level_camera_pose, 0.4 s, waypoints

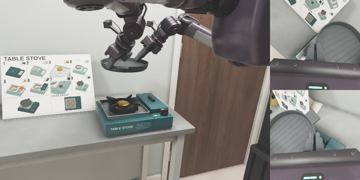R 22 197 1031, -64 74 19, 53 25 81, 4. L -92 194 860, -44 74 50, 52 -24 82, 4. Base. Camera 476, 1 33 95, 100 -4 0
R505549508436574519553525581004 L477549465456574550552476582004 B500500500

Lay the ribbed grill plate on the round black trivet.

R499571506433574505533524591000 L482571457446574539533476591000
